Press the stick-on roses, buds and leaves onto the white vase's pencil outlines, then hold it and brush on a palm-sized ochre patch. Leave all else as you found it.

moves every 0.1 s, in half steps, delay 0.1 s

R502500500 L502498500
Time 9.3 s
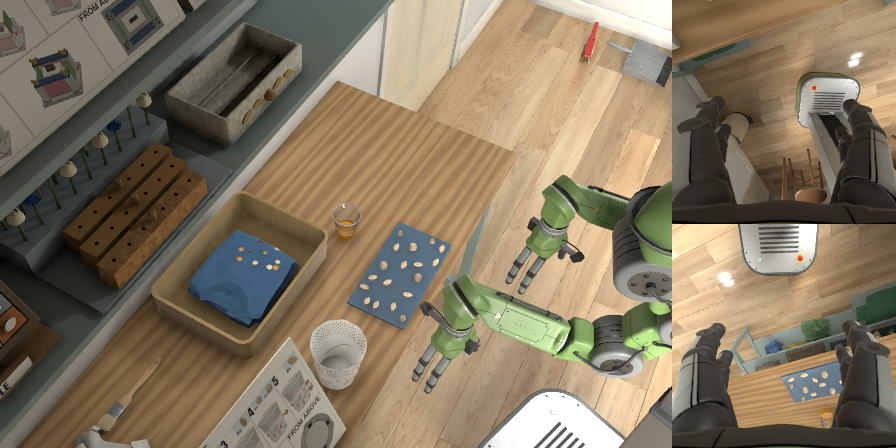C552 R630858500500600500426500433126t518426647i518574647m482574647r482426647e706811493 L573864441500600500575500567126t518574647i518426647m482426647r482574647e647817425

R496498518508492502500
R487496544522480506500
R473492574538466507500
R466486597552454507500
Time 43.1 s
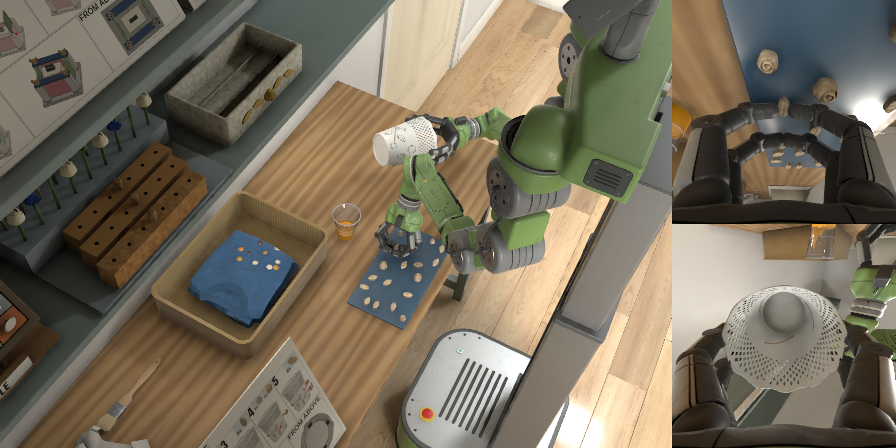C552 R571864606411486457543503410112t518435647i518564647m482564647r482438647e639827572 L553900540482594470586500449008t518511631i518487630m482494630r482506630e587824487

Ri502457501m502457501r502538501 L500490497t500496498i500506497m500505498r500495498
Ri502457501m502457501r502538501 L500478500502502499500i500507496m500506497r500494497
Ri502457501m502457501r502538501 L499452508503512497500t500495497i500508496
Ri502457501m502457501r502538501 L498426520505524496500t500494497i500509496m500507496r500493496
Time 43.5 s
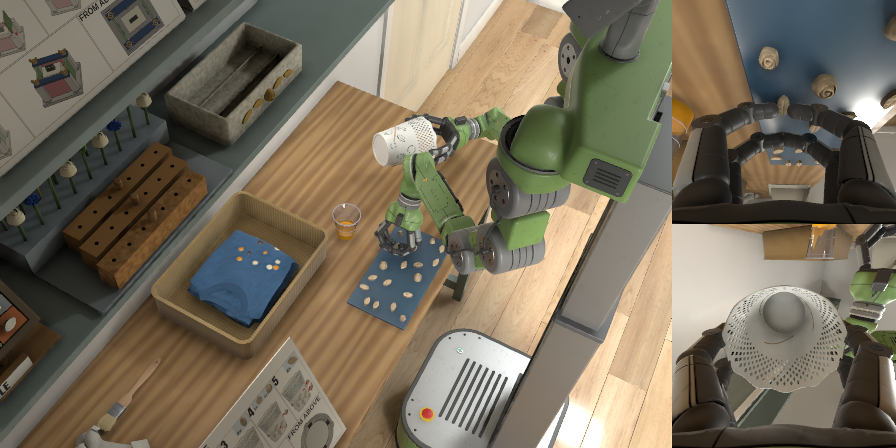C552 R571864607411486457543503410112t518435647i518564647m482564647r482438647e639827572 L553898540482594471586500449008t518510631i518487630m482494630r482506630e588824486

Ri502457501m502457501r502538501 L497404537505538493500t500494496i500510495m500508495r500492495
Ri502457501m502457501r502538501 L493396551506550492500t500493496i500511495m500509495r500491495
Ri502457501m502457501r502538501 L491392560506558492500
Ri502457501m502457501r502538501 L491396563506560492500t500492495i500512494m500510494r500490494
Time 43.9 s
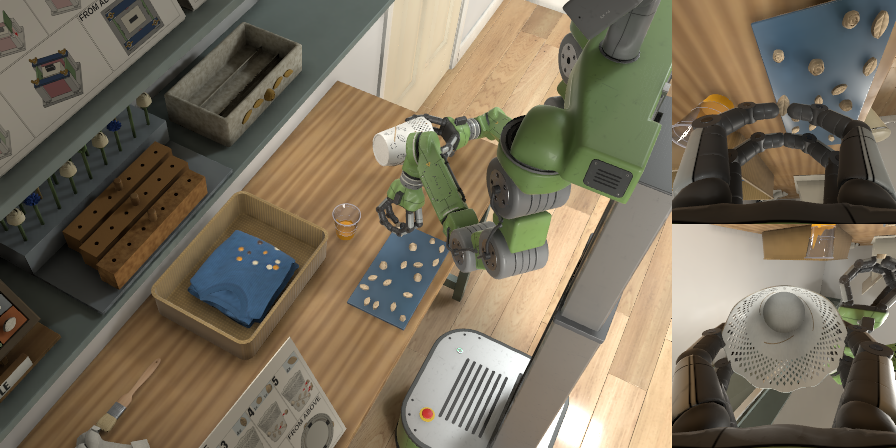C552 R571864606411486457543503410112t518435647i518564647m482564647r482438647e639827572 L552881547480596479571499429008t518510631i518487631m482494630r482506630e588821487

Ri502457501m502457501r502538501 L493398566505562493500t500491494i500513492m500511493r500489493
Ri501457501m502457501r502538501 L496400569502564493500
Ri501457501m501457501r502538501 L498404575500566494500
Ri501457501m501457501r501538501 L498410581499568496500e486466570
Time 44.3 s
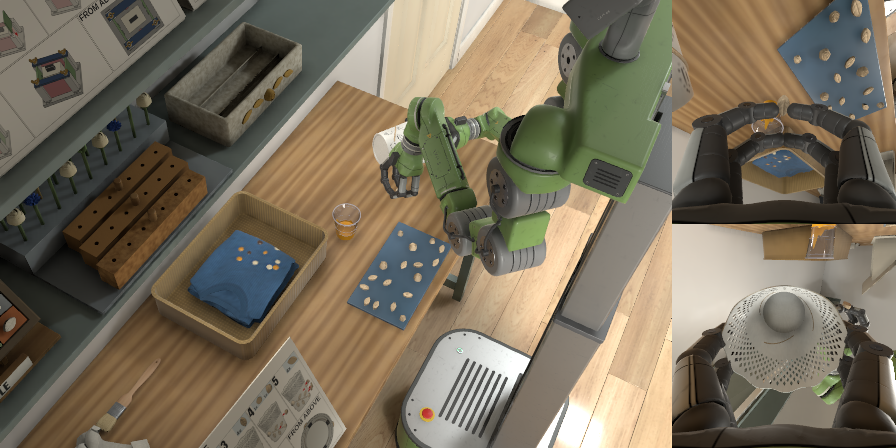C552 R571864606411486457543503410112t518435647i518564647m482564647r482438647e639827572 L550857564479598493528499404008t518510631i518487631m482494630r482506630e585814498

Ri501456501m501457501r501538501e500496503 L500418589499568498500e485466578
Ri501456501m501457501r501538501 L506430597497568500500e487460584
Ri501456501m501457501r501538501e498494504 L510446607494566500500e490454590
Ri501457501m501457501r501538501 L511468609493564501500
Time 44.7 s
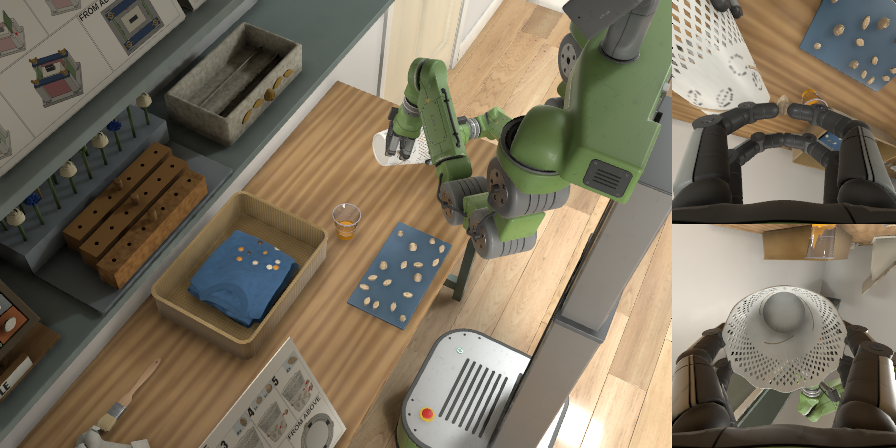C552 R571864606411486457543503410112t518435647i518564647m482564647r482438647e639827572 L551842583479598501480497402008t518510631i518487631m482494630r482506630e582806515

Ri501457501m501457501r501538501 L514492606494558502500
Ri501456501m501457501r501538501 L514514593497548503500
Ri501456501m501457501r501538501 L511526559498532501500
R502496496i501456501m501457501r501538501 L505526527501518502500
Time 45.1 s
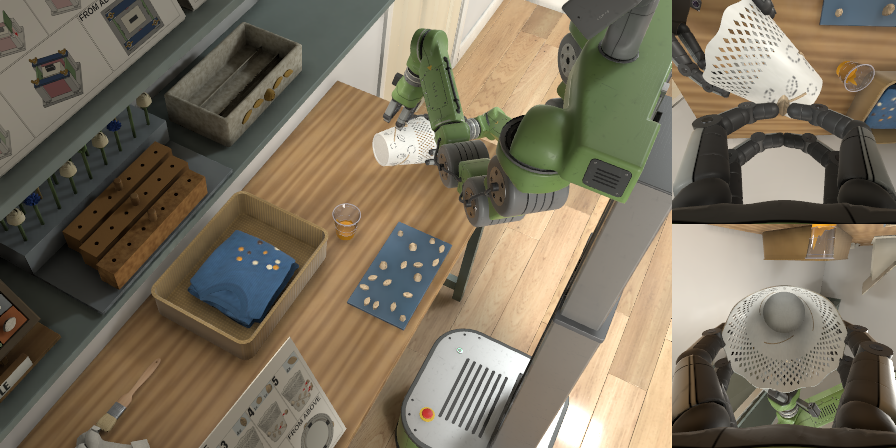C552 R571864607411486457543502410112t518435647i518564647m482564647r482438647e639827572 L553841605479598504445492417008t518510631i518487631m482494630r482506630e581798529

Ri501456501m501457501r501538501 L502520506
Ri501456501m501457501r501538501 L502510499503502500500
Ri501456501m501457501r501538501
Ri501456501m501457501r501538501 L502500496502500499500
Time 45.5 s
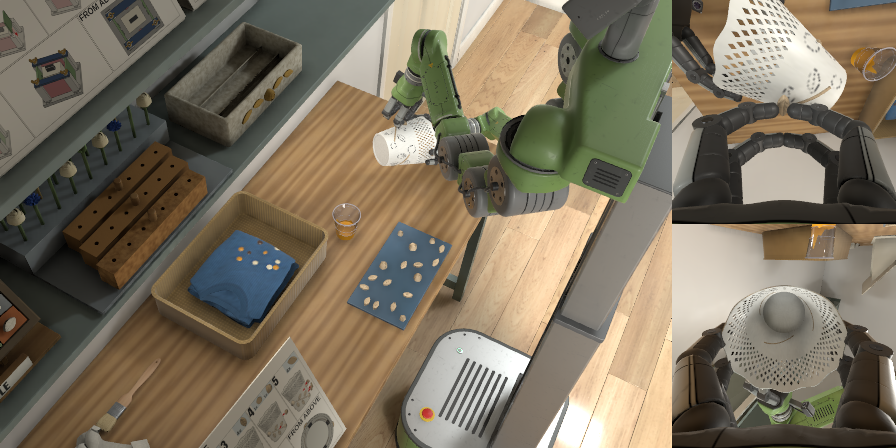C552 R571864606411486457543503410112t518435647i518564647m482564647r482438647e639827572 L553845607479598505441492420008t518510631i518487631m482494630r482506630e582798529

Ri501456501m501457501r501538501
Ri501456501m501457501r501538501
Ri501456501m501457501r501538501
Ri501456501m501457501r501538501
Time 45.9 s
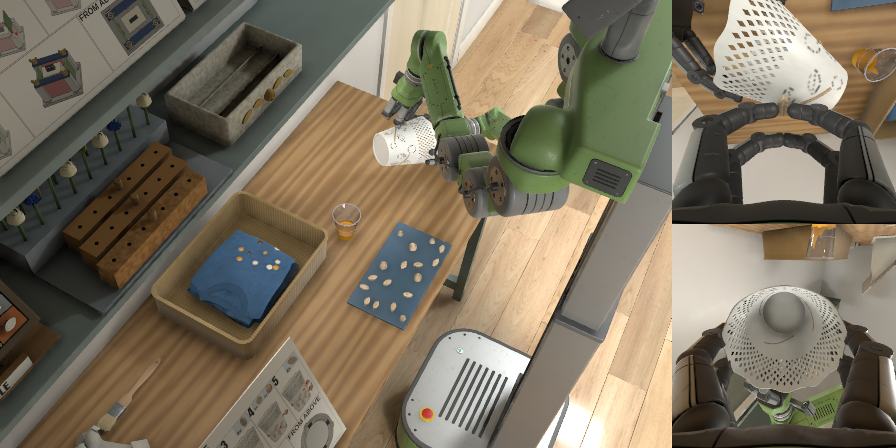C552 R571864607411486457543503410112t518435647i518564647m482564647r482438647e639827572 L553845607480598506441492420008t518510631i518487631m482494630r482506630e581799529

Ri501456501m501457501r501538501 L500496494
Ri501456501m501457501r501538501 L500494494
Ri501456501m501457501r501538501
Ri501456501m501457501r501538501
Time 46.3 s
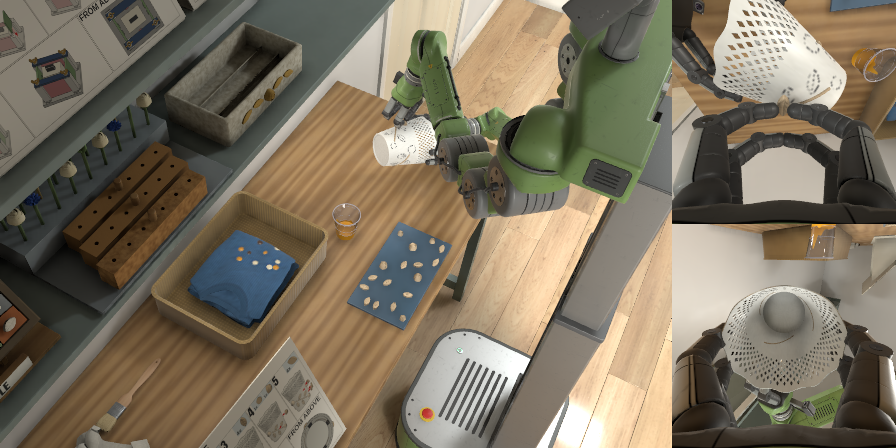C552 R571864606411486457543503410112t518435647i518564647m482564647r482438647e639827572 L553844607480598506441492420008t518510631i518487631m482494630r482506630e581799529

Ri501456501m501457501r501538501
Ri501456501m501457501r501538501
Ri501456501m501457501r501538501 L500500494498498501500
Ri501456501m501457501r501538501 L497504490497494500500
Ri501456501m501457501r501538501 L495508488496494498500
Ri501456501m501457501r501538501 L498510491
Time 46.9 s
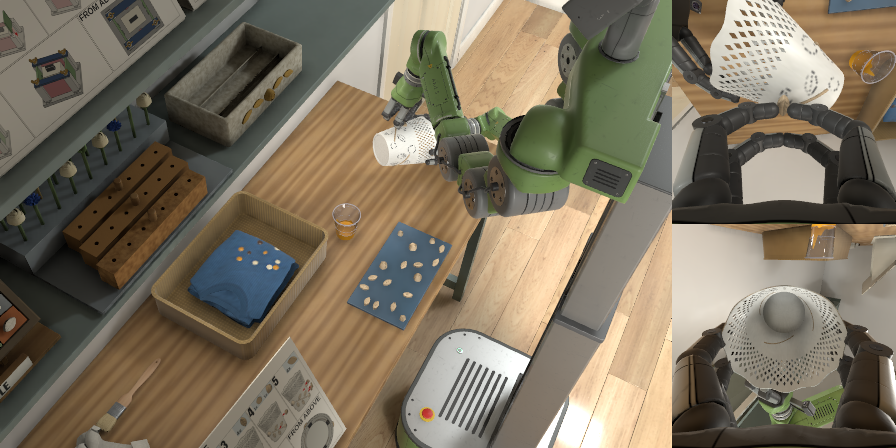C552 R571864606411486457543503410112t518435647i518564647m482564647r482438647e639827572 L553845606480598504443491418008t518510631i518487631m482494630r482506630e581798529

Ri501456501m501457501r501538501 L500510494
Ri501456501m501457501r501538501 L502508496
Ri501456501m501457501r501538501 L502504496
Ri501456501m501457501r501538501
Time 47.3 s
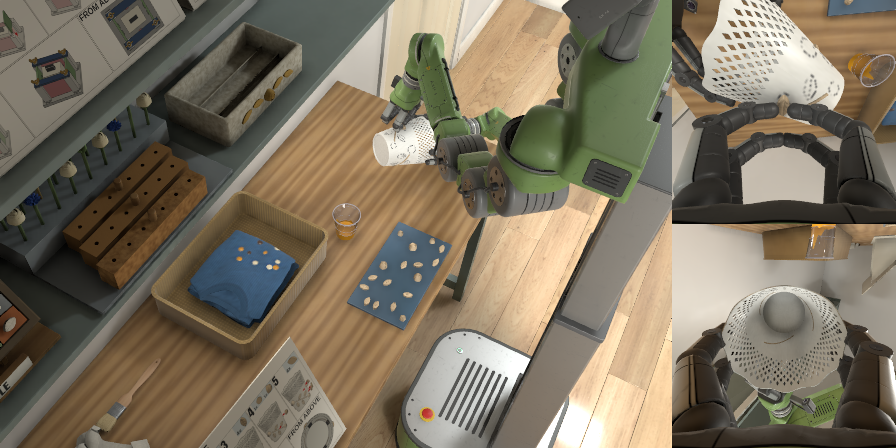C552 R571864606411486457543503410112t518435647i518564647m482564647r482438647e639827572 L553847605480598503443491418008t518510631i518487631m482494630r482506630e581799529

Ri501456501m501457501r501538501 L502498496
Ri501456501m501457501r501538501
Ri501456501m501457501r501538501
Ri501456501m501457501r501538501 Lt500495497i500507497m500506497r500494497
Lt500499500i500501500m500501500r500499500
Lt500501500i500499500m500499500r500501500
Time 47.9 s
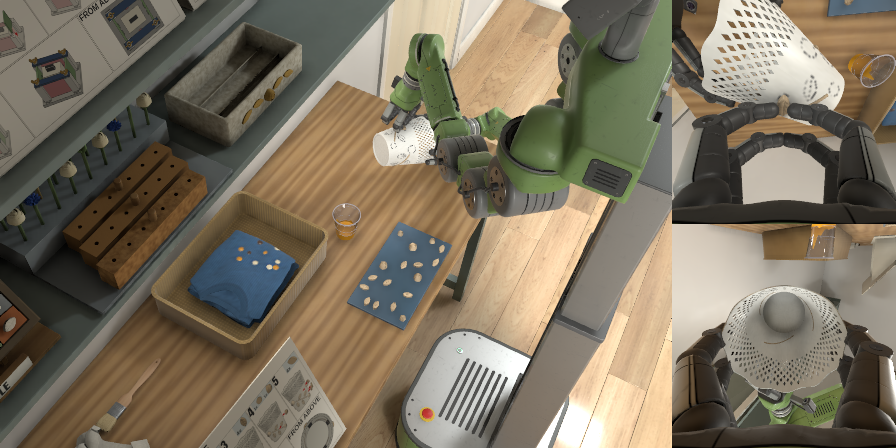C552 R571864606411486457543503410112t518435647i518564647m482564647r482438647e639827572 L553847605480598503443491418008t518510631i518487631m482494630r482506630e581799529

Lt500502500i500498500m500498500r500502500
L499494496t500503500i500497500m500498500r500502500
L496488498t500506500i500494500m500492500r500508500
L492486496t500506500i500494500m500490500r500510500
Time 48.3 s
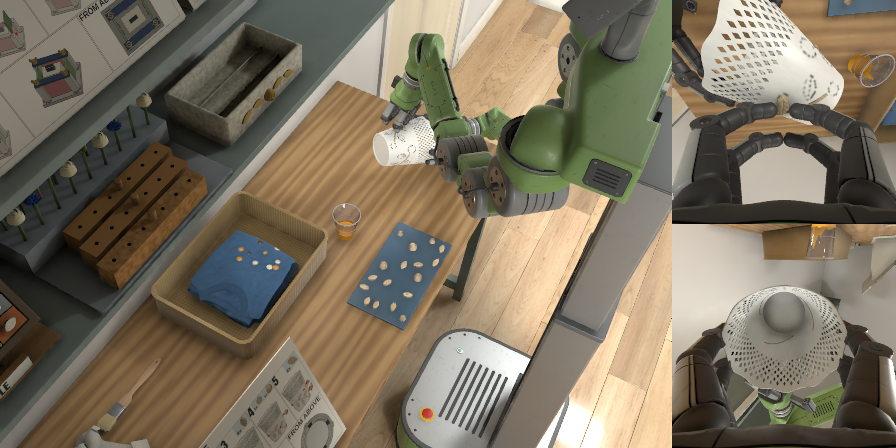C552 R571864606411486457543503410112t518435647i518564647m482564647r482438647e639827572 L552846605480598503443491418014t518514631i518484631m482491631r482509631e581799529

L487490488i500497499
L486498480i500500499
L493504485
L499504493i500501500
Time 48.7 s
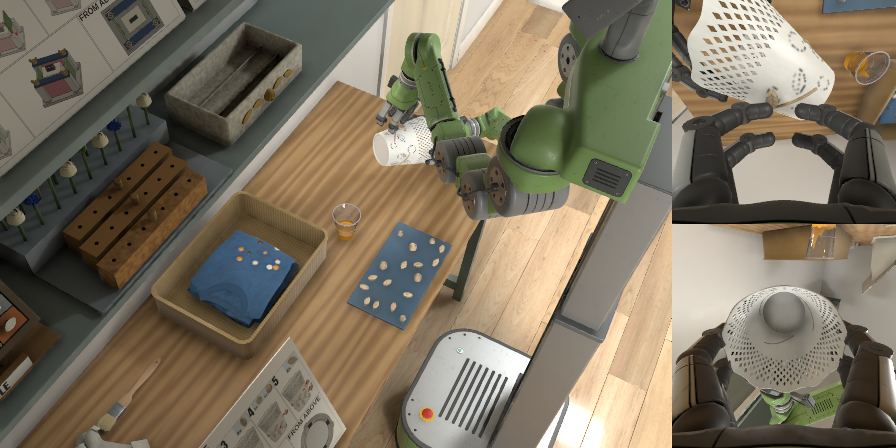C552 R571864606411486457543503410112t518435647i518564647m482564647r482438647e639827572 L550846603480598503443491418021t518518631i518481630m482482631r482517631e580800527

L502506496
L502506496
hold
L500498497
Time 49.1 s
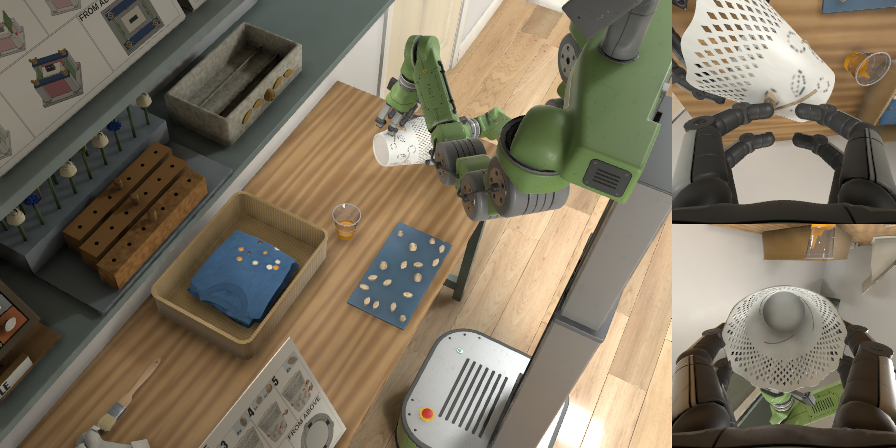C552 R571864606411486457543503410112t518435647i518564647m482564647r482438647e639827572 L550847603480598503443491418020t518518631i518482630m482482631r482518631e580800527

L502490499
L504488502
L511494507
L512502505
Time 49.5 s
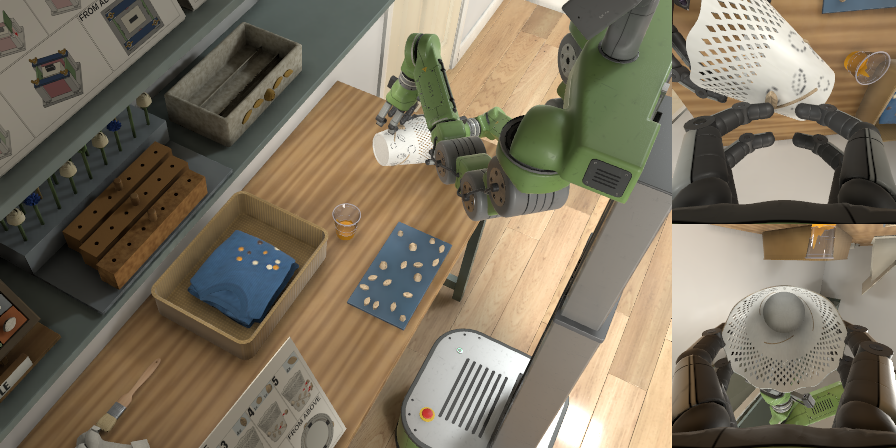C552 R571864606411486457543503410112t518435647i518564647m482564647r482438647e639827572 L551846604480598503443491418021t518518631i518482630m482482631r482518631e580799528

L508506501
L503506497
L500504494
L500502494
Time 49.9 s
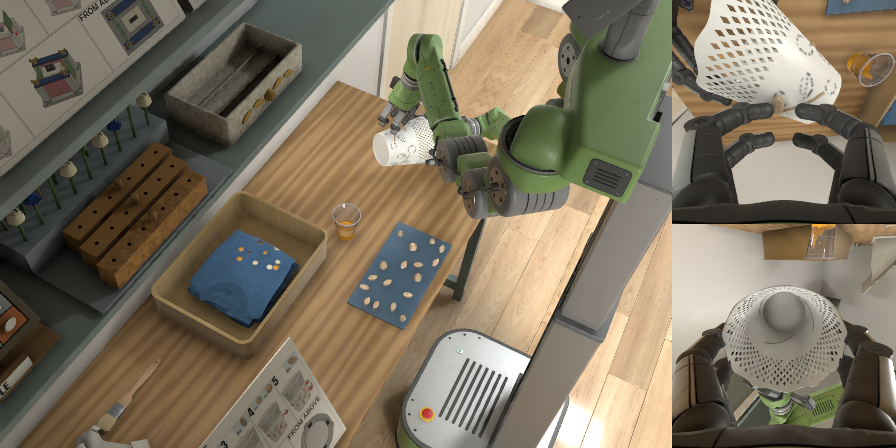C552 R571864606411486457543503410112t518435647i518564647m482564647r482438647e639827572 L552847605480598503443491418021t518518631i518482630m482482631r482518631e581799528

hold
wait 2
L497500497
L496500495
L495500494
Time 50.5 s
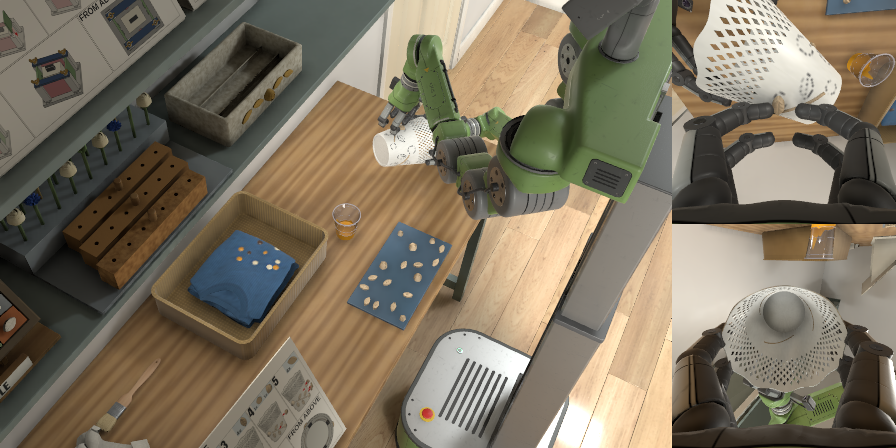C552 R571864606411486457543503410112t518435647i518564647m482564647r482438647e639827572 L551848605480598503443491418021t518518631i518481630m482482631r482518631e580799528

hold
hold
Li500502500
hold
Li500503500
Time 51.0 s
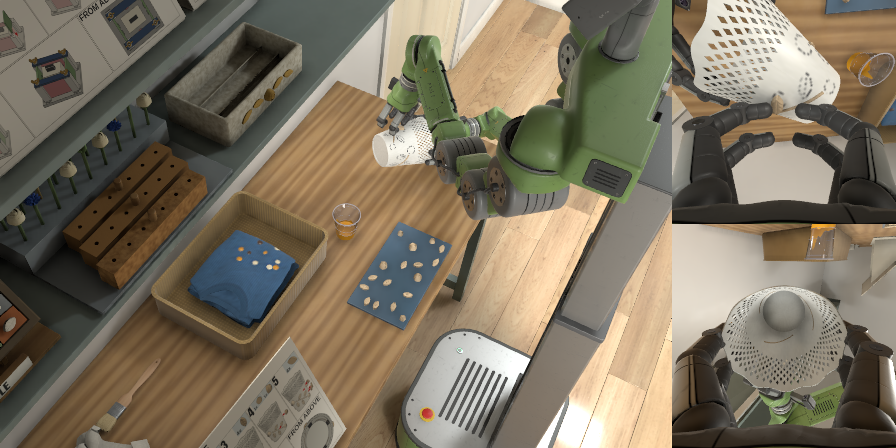C552 R571864606411487457543502410112t518435647i518564647m482564647r482438647e639827571 L551848604480598503443491418022t518518631i518481631m482482631r482518631e580799528

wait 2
L500494497i500503500
L500490500
L500490503497504497500
L502494506495508494500i500503499
L504500505496510493500i500501499
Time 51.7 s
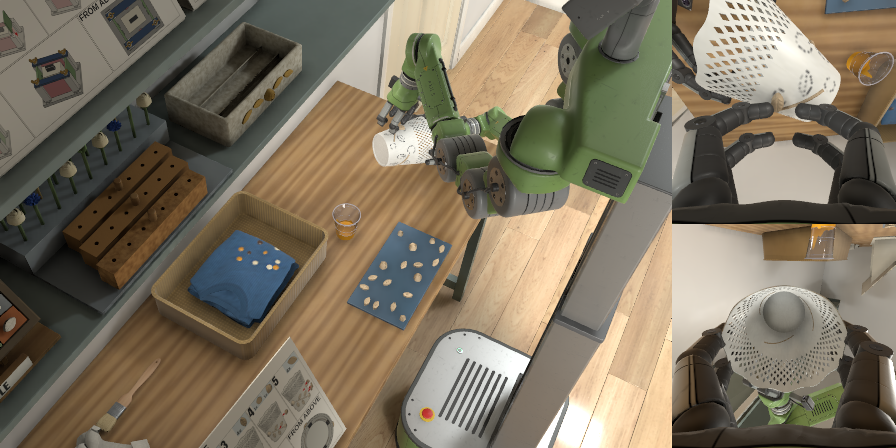C552 R571864606411487457543503410112t518435647i518564647m482564647r482438647e639827571 L551847605481598502443491419020t518518631i518482631m482482631r482518631e580798529

L504506502498508494500i500499500
L503508497
L502504496t500500499
Li500499500
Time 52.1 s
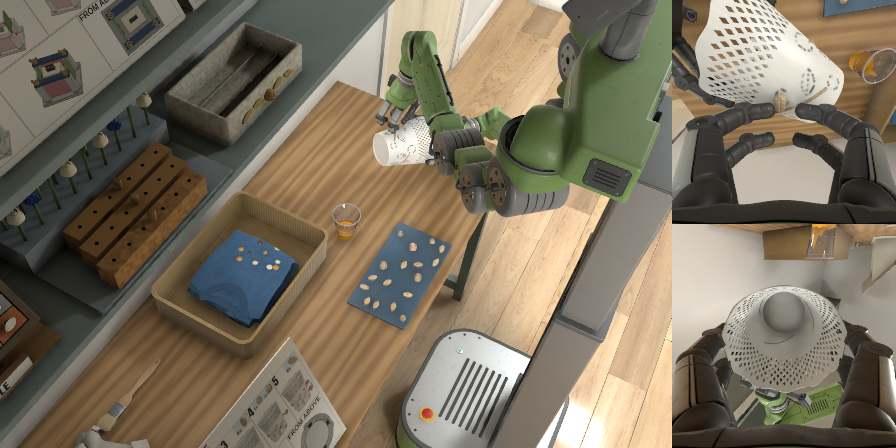C552 R571864607411486457543503410112t518435647i518564647m482564647r482438647e639827572 L551848606485599501438491422020t518518631i518483631m482482631r482518631e579796531

hold
hold
L500500497t500495500i500505500m500505500r500495500
hold
Li500505500m500505500r500495500
